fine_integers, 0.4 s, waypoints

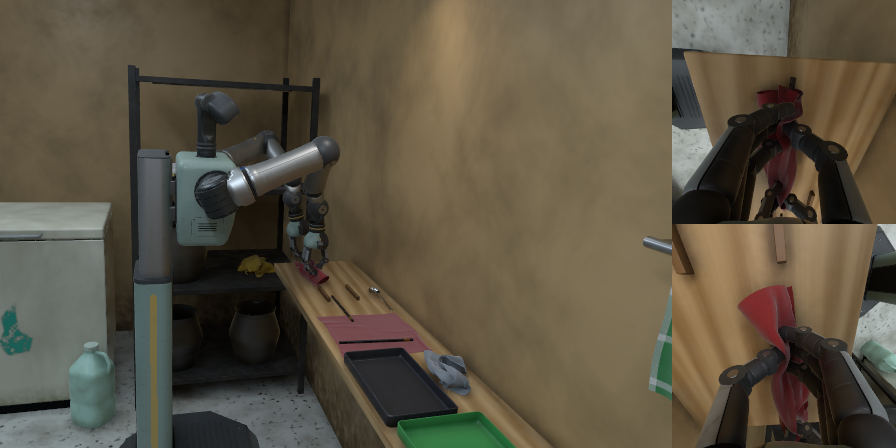R 448 34 43, 0 0 -100, -100 2 0, 0, tips 0 -5 143, 23 3 145, 0 12 148, -23 4 145. L 442 191 53, 22 0 -97, 97 -2 22, 0, tips 0 7 146, 23 3 144, 0 -10 149, -23 2 144. Base. Camera -91 -1903 691, 29 93 -23, 96 -29 6
44844,3419,4253,22004,-22345,-4,0,0,-548,14348,2303,306,14494,0,1219,14784,-2303,402,14498,44246,19104,5266,21195,20835,2363,0,0,739,14580,2303,271,14447,0,-966,14858,-2303,230,14440,0,0,0

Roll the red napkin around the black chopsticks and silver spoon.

44850,3399,4255,22002,-22344,-2,0,0,72,14059,2303,340,14481,0,327,14452,-2303,417,14472,44823,19051,6333,21633,21252,1558,0,0,-561,13942,2303,299,14435,0,304,14357,-2303,264,14365,5,1,0
